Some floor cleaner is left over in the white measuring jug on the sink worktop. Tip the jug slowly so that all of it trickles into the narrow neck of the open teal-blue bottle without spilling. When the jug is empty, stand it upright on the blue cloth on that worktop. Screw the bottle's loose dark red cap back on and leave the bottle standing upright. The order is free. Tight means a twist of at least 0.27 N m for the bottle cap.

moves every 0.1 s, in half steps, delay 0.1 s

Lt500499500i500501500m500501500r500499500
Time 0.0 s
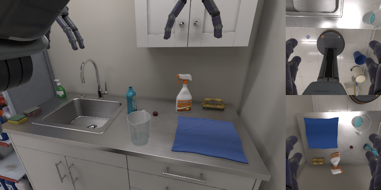C524 R546506400500600500403500526152t522413676i522587676m478587676r478413676e505455303 L416513416500600500597500474151t522588676i522412676m478412676r478588676e311466418

L502508504504500500500t500491500i500509500m500509500r500491500
L509520512508502498500t500488500i500512500m500512500r500488500
L517540523514502495500t500489500i500511500m500511500r500489500
L526562535522502493500t500493500i500511500m500511500r500489500
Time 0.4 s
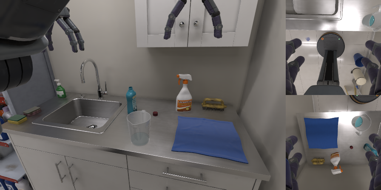C524 R546506400500600500403500526152t522413676i522587676m478587676r478413676e505455303 L418518419502600506596500473132t522576676i522424676m478424676r478576676e312467419

L532576543528502493500t500495500i500511500m500511500r500489500
L534580547530504491500t500495500i500511500m500511500r500489500
L536582548532504489500t500494500i500511500m500511500r500489500e512506505
L536584548532504489500t500493500i500510500m500510500r500490500e516506505
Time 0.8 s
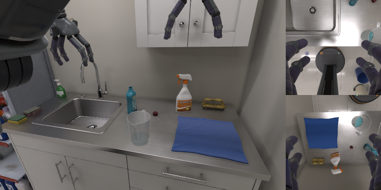C524 R546507400500600500403500526152t522413676i522587676m478587676r478413676e505455303 L425533429507597524596500471114t522569676i522436676m478436676r478564676e314469420

L536584546532504489500t500492500i500504500m500504500r500496500e522510507
L534584547532504489500t500491500i500504500m500504500r500496500e526512507
L536584546532504489500t500501500i500501500m500501500r500499500e534510507
L540584546530504489500t500497500i500513499m500513499r500487499
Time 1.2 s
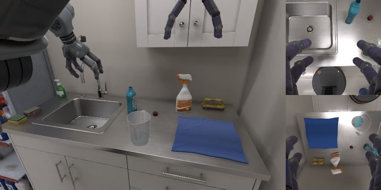C524 R546506400500600500403500526152t522413676i522587676m478587676r478413676e505455303 L434553442515587547595500469097t522560676i522444676m478444676r478556676e321472422

L546584542530504489500i500501500m500501500r500499500
L552584540530504489500t500494500i500504500m500504500r500496500
L554584538528504489500i500495500m500495500r500505500
L556584536528504489500
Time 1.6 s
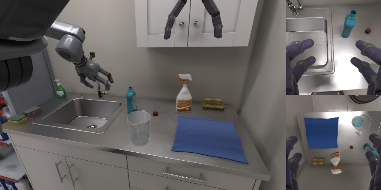C524 R546507400500600500403500526152t522413676i522587676m478587676r478413676e505455303 L445571451523574563594500466089t522556676i522448676m478448676r478552676e335477424

L556584538528504489500
L556584536528504489500
L554584536528504489500
L554584538528504489500e585566486
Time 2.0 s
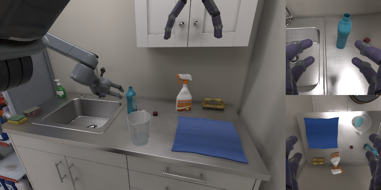C524 R546507400500600500403500526152t522413676i522587676m478587676r478413676e505455303 L457589460529559576593500464091t522555676i522445676m478445676r478555676e352489424

L554582538528504489500e579574483
L554578534526504489500e573582479
L543566526522502489500
L529546519516502491500
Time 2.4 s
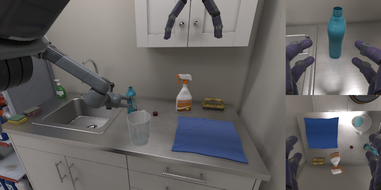C524 R546507400500600500403500526152t522413676i522587676m478587676r478413676e505454303 L468604467534544583593500462091t522555676i522445676m478445676r478555676e365502421

L515524511510502496500
hold
hold
hold
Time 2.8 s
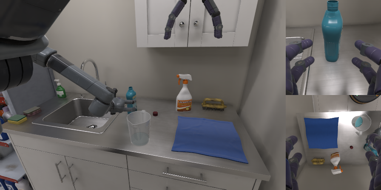C524 R546507400500600500403500526152t522413676i522587676m478587676r478413676e505454303 L471608469535538586592500462091t522555676i522445676m478445676r478555676e370510418

L500502502i500501500m500501500r500499500
L505504512t500496499i500505500m500505500r500495500
L509508524
L514512539t500495500i500505500m500505500r500495500
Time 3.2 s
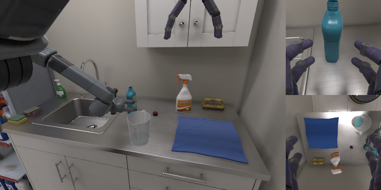C524 R546507400500600500403500526152t522413676i522587676m478587676r478413676e505454303 L472609471536538586592500462086t522553676i522448676m478448676r478552676e370510418

L518518551t500495500i500505500m500505500r500495500
L518520555t500495500i500505500m500505500r500495500
L518518553t500495500i500505500m500505500r500495500
L516512543t500495500i500505500m500505500r500495500
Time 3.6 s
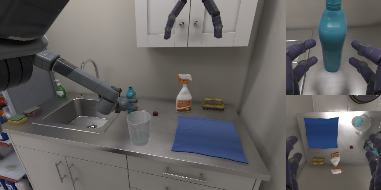C524 R546507400500600500403500526152t522413676i522587676m478587676r478413676e505454303 L475613482535537586592500462074t522547676i522453676m478453676r478547676e372516416

L511508528t500495500i500505500m500505500r500495500
L503504514t500495500i500505500m500505500r500495500
Lt500495500i500505500m500505500r500495500
L498500502t500495500i500505500m500505500r500495500
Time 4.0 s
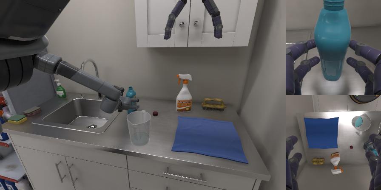C524 R546507400500600500403500526152t522413676i522587676m478587676r478413676e505454303 L478615487535538586592500462062t522541676i522459676m478459676r478541676e374521415

Lt500495500i500505500m500505500r500495500
Lt500495500i500505500m500505500r500495500
Lt500495500i500505500m500505500r500495500
Lt500501500i500505500m500499500r500495500
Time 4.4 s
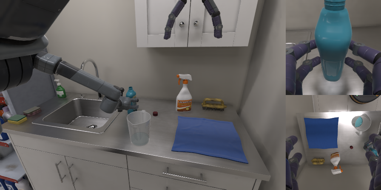C524 R546507400500600500403500526152t522413676i522587676m478587676r478413676e505454303 L478615487536538586592500461051t522535676i522465676m478463676r478536676e374521415

Lt500496499i500506499m500507499r500494499
Lt500486496i500519494m500521494r500481494
Lt500477493i500532489m500534489r500468489
L500496498t500475492i500534487m500536487r500465487
L498488498
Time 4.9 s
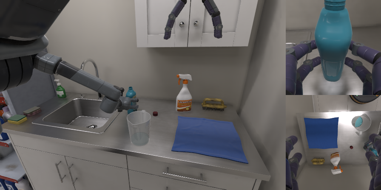C524 R546507400500600500403500526152t522413676i522587676m478587676r478413676e505454303 L478615488536538586592500462047t522533675i522467675m478465675r478534675e374521415

L496476494
L485462481
L474456459
L457466440
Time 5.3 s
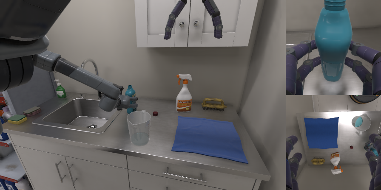C524 R547507400500600500403500526152t522413676i522587676m478587676r478413676e505454303 L476611485536538585592500461047t522533675i522467675m478465675r478533675e372516417

Re500500502 L447486424e477456513
Re500500502 L449506424e486474507
L457518436e494494504
L470532457e502512500
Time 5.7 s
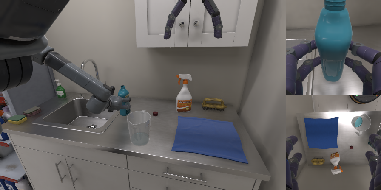C524 R546506400500600500403500526152t522413676i522587676m478587676r478413676e505455303 L466607471536538585592500461047t522533675i522467675m478466675r478533675e367507420

L483538477
L493528488
R498498500 L498514496
L498506498
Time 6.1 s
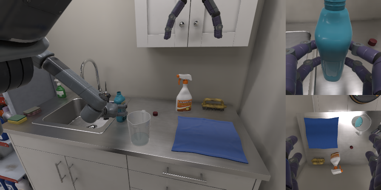C524 R546507400500600500403500526152t522413676i522587676m478587676r478413676e505455303 L462614465536537586592500461047t522533675i522467675m478466675r478533675e367510420

hold
hold
hold
hold
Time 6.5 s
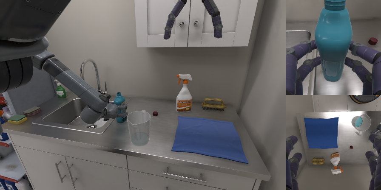C524 R546506400500600500403500526152t522413676i522587676m478587676r478413676e505455303 L462615464536538586592500462047t522533675i522467675m478466675r478533675e367511420

R500500498
R502504496500498500500
R506508492500498502500
R509514488500496504500
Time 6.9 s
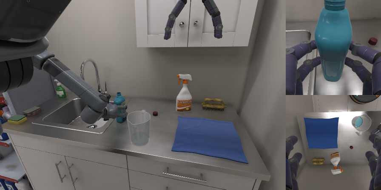C524 R547507400500600500403500525152t522413676i522587676m478587676r478413676e506456302 L462615464536538586592500462047t522533675i522467675m478466675r478533675e367511420

R511518483502494504500e505506486
R513524479502492504500e505508482
R515530475502490506500e509514482
R515536473502490508500e511520479
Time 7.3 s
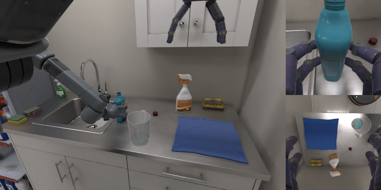C524 R549511396497600501402497521152t522413676i522587676m478587676r478413676e507457300 L462615464536538586592500462047t522533675i522467675m478466675r478533675e367511420

R515542473502488508500e511522479
R515550471502486510500e513526477
R513556469504484510500e513530475
R511562472505482512500e515534475
